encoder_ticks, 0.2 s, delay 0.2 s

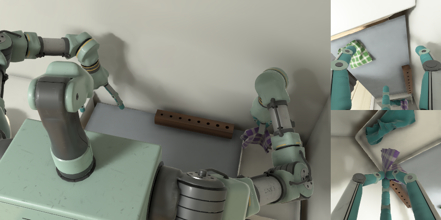R joints 42 38 -28 89 91 -132 -47, 557 -364 183, 16 -7 -98, -41 90 -13, 1, tips 0 -10 143, 8 3 143, -7 3 142. L joints 87 33 -113 80 -101 70 38, 562 194 160, 1 -14 -99, 98 21 -2, 142, tips 0 81 147, 70 -40 146, -70 -40 147. Torso joints 511. Camera -302 -239 1205, 63 15 -76, 24 -97 0
2528,2475,1735,3059,3083,546,1518,1,0,-10,143,8,3,143,-7,3,142,3044,2424,764,2960,894,2846,2475,142,0,81,147,70,-40,146,-70,-40,147,511

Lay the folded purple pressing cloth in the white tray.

2505,2481,1766,3013,3012,619,1362,14,0,9,131,-15,-8,124,15,-9,124,3044,2424,764,2960,894,2846,2475,142,0,81,147,69,-40,147,-70,-40,147,511
